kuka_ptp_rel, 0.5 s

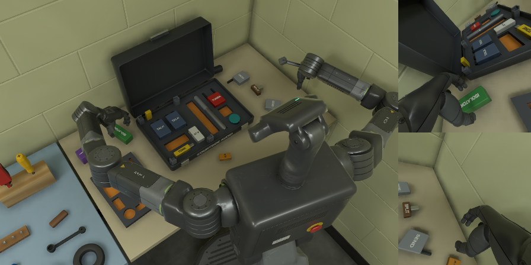R joints 57 62 -58 104 40 -87 76, 502 -398 144, -1 0 -100, 77 -64 0, 44, tips 15 17 124, 24 76 125, 7 76 125, -10 40 66, -21 39 59. L joints 77 41 -96 38 133 -59 -76, 600 356 53, 0 0 -100, -53 85 0, 62, tips 15 -8 124, 24 -85 125, 7 -86 126, -10 -40 66, -21 -39 59. Torso joints 356. Base. Camera -319 355 1268, 53 -20 -82, -35 -94 0

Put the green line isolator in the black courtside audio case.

R: PTP_REL {A1 0.09, A2 0.02, A3 0.03, A4 0.05, A5 0.06, A6 -0.10, A7 -0.03}
R: GRIP(43.4)
L: PTP_REL {A1 0.30, A2 -0.48, A3 -3.09, A4 -0.63, A5 3.22, A6 0.98, A7 -1.44}
L: GRIP(53.2)
L: SET_thumb({thumb_x 0.2, thumb_y -4.6, thumb_z 0.0})
L: SET_index({index_x 0.1, index_y 4.6, index_z 0.0})
L: SET_middle({middle_x -1.0, middle_y 5.2, middle_z 0.0})
